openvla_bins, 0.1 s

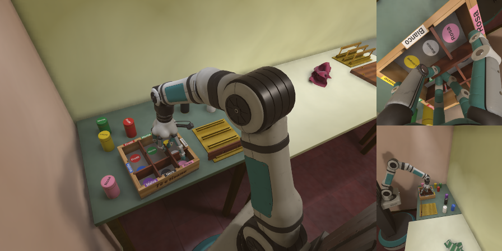R -94 87 890, -4 77 64, -83 33 -44, 7, tips 0 -11 147, 89 -29 145, 6 10 148, -8 9 148, -96 -31 142. Base. Camera 786, 1 -70 -71

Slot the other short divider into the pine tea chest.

131 124 123 132 129 127 15 128 126 128 129 127 127 129 130 128 127 130 128 126 128 127 128 128 128
